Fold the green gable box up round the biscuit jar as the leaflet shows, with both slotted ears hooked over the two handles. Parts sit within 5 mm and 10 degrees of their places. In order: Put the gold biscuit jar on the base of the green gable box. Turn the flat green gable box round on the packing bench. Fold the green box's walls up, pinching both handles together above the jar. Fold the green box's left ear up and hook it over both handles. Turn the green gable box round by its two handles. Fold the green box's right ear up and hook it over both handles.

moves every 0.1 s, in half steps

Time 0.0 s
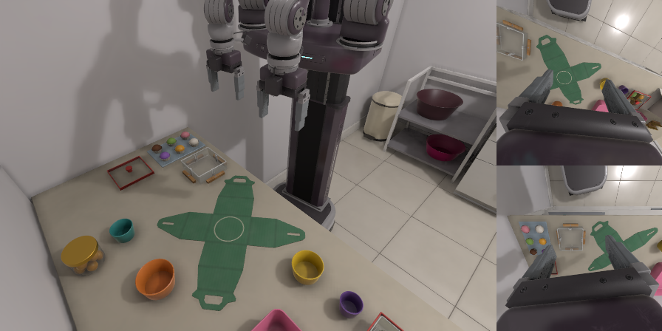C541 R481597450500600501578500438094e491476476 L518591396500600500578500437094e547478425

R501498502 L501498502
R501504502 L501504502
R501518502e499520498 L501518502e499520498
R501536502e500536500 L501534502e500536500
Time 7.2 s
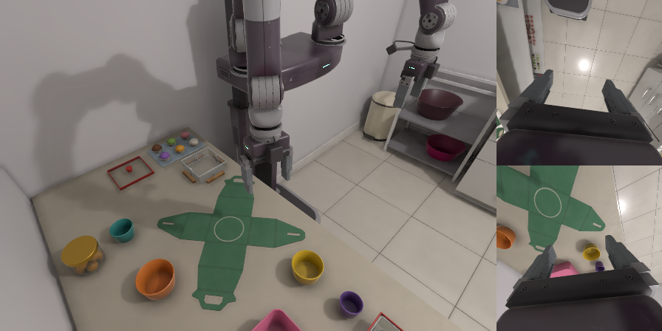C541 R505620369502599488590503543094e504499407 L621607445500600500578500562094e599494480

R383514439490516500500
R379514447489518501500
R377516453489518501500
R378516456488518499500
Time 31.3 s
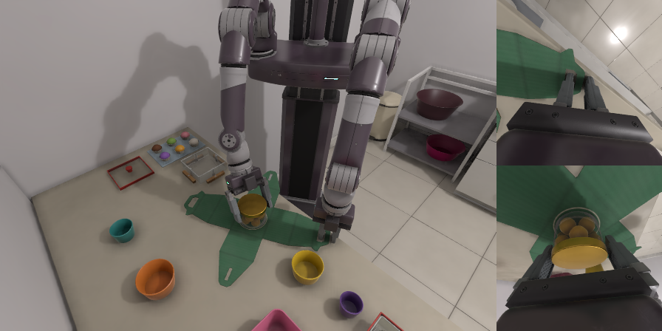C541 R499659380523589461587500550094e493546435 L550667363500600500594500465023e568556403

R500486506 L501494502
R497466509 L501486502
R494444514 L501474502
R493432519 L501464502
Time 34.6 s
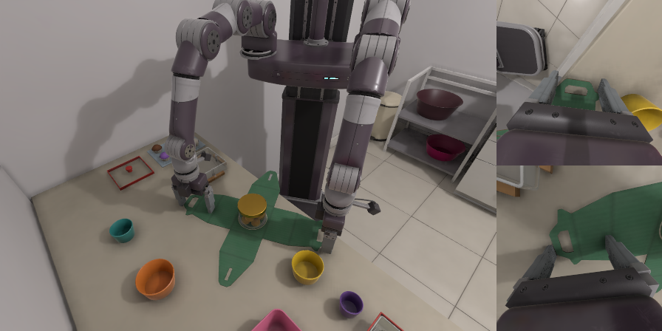C541 R453667395503600498594496466094e469549427 L550667362500600499466499406075e568556403

hold
hold
R506502500 L497504505
R512498498 L492500509
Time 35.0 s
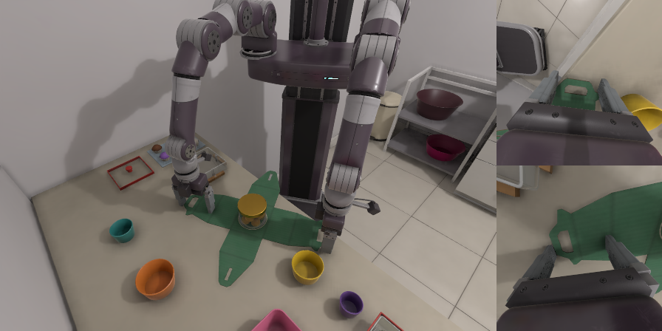C541 R453667395503600499594497466094e469549427 L550667362500600499466499406075e568556403

R512488498 L492490509
R506480500 L497482505
R499490504 L502490501
R494506508 L508506500
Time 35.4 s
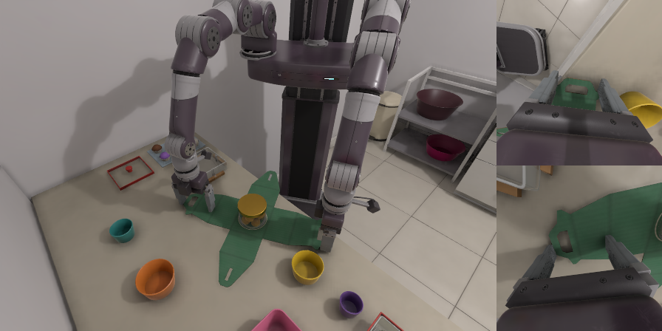C541 R453665395503600499594496466094e469547427 L550666363500600500465500406075e568554403

R501510502 L504512501
R510504499499500496500 L492504502501498502500
R510490499495500485500 L492498507507500515500
R506476500489500472500 L494494508511500528500
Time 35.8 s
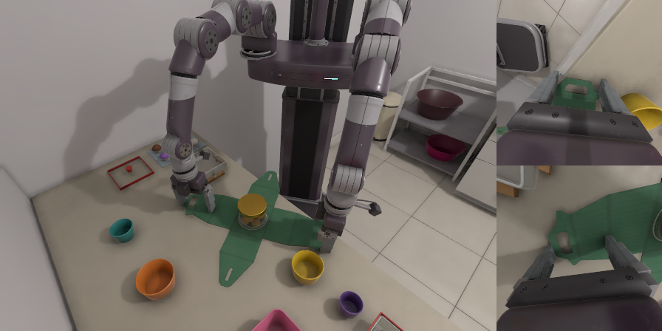C541 R454665395511599496593489466094e468549428 L550667362494600503465500406075e569556402

R504466501487500464500 L493490506513500538500
R505462503486500460500 L493486504514498540500
R505460503486500460500 L493480504514500540500
R505458503485500463500 L491478505514500540500
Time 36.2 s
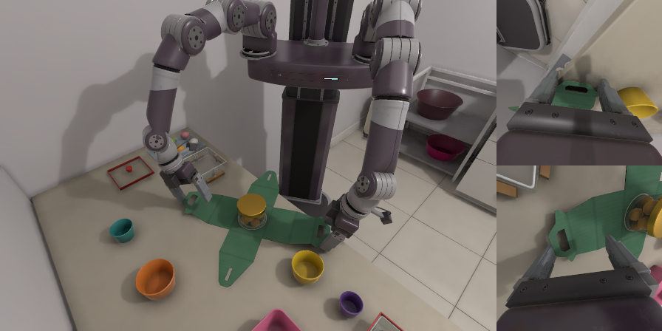C541 R454658395537592487587461468094e459548434 L549664363467594512465500406075e579557400

R505458503486500469500 L491476505514500540500
R502458501491500476500 L493476504513498536500
R502472501496500487500 L497482503507498523500
R502488501498500494500 L501492502
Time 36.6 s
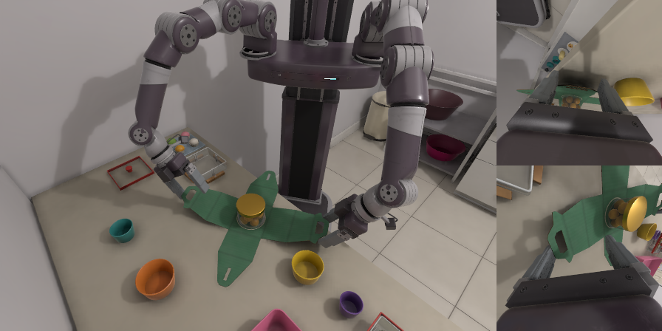C541 R454651395549585482580447471094e454547437 L547661363449584518466500406075e585560398

hold
hold
R508476500 L493480506502500508500
R518452497 L486460508506500513500
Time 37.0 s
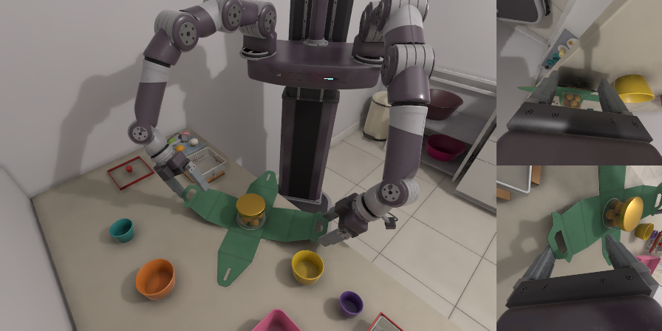C541 R455648394550585482580447471094e455546438 L546658364446582519466500406075e586560398

R531434493 L476442511505500511500
R541426490 L469436514
R552426484501500502500 L458434519
R561434482501500504500 L448440522
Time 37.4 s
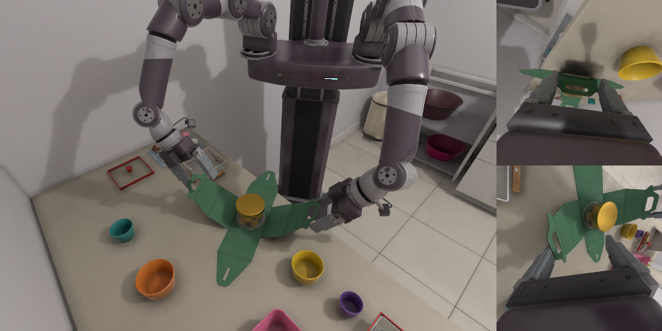C541 R464634391548586482580448471094e461531437 L539645367444580520466500406075e583549400

R570446477504500507500e529466491 L440448524e464450511
R578456474506500513500 L436456523
R586468472505500517500 L433464527
R588476472504500513500 L433472527
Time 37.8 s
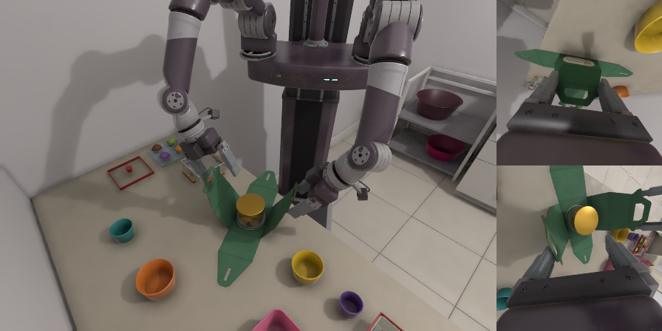C541 R480626386539591485585458469094e475520434 L525637372444580521466501406075e575540403

R586486474504498505500 L433480527
R580488476502498501500 L434484524
R561496482501500504500 L442492522
R538504488503500510500 L456498520
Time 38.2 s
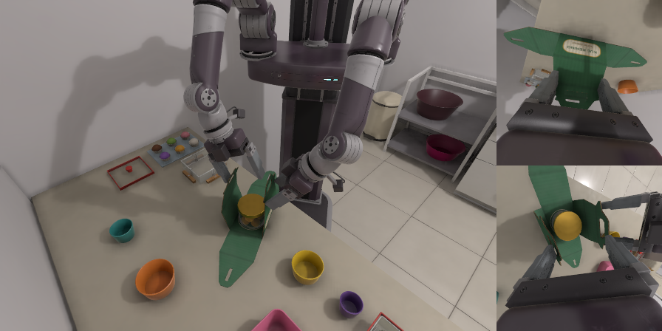C541 R494624381535593487587463468094e486517431 L512635376444580521466501406075e567538407

R522516496508500519500 L472498512
R510524499510500526500 L487498506
R506526500511500530500 L499498502
R504524499511500528500
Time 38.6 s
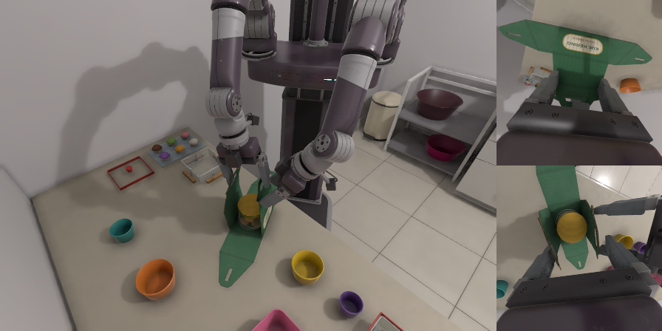C541 R496629380517598494592482466094e494518428 L509635377444580521466500406075e565539408

R502518501506500519500
hold
hold
hold
